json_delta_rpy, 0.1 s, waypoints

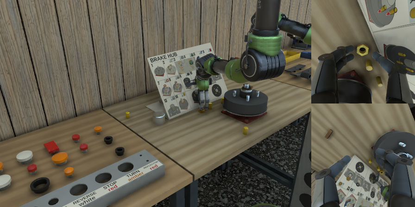R 378 -179 203, 0 0 -100, -80 60 0, 59, tips 0 -39 145, 12 38 146, -12 37 146. L 437 96 37, -1 0 -100, 85 -53 0, 43, tips 0 30 146, 12 -29 147, -12 -29 147. Base. Camera -415 961 618, 74 -52 -43, -59 -81 -5

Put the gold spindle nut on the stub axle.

{"right": {"position": {"x": 0.6, "y": 0.4, "z": -0.4}, "rotation": {"roll": 0.0, "pitch": -0.1, "yaw": 0.3}, "thumb": {"thumb_x": 0.0, "thumb_y": 0.3, "thumb_z": 0.0}, "index": {"index_x": 0.0, "index_y": 0.3, "index_z": 0.0}, "middle": {"middle_x": 0.0, "middle_y": 0.3, "middle_z": 0.0}}, "left": {"position": {"x": -0.2, "y": 1.0, "z": -20.0}, "rotation": {"roll": 0.1, "pitch": -0.2, "yaw": -0.4}, "grip": 0.33, "thumb": {"thumb_x": 0.0, "thumb_y": -0.3, "thumb_z": -0.3}, "index": {"index_x": 0.0, "index_y": -0.2, "index_z": -0.1}, "middle": {"middle_x": 0.0, "middle_y": -0.2, "middle_z": -0.1}}, "base": {"forward": 0.3, "left": 0.2, "turn_left": 0.0}}
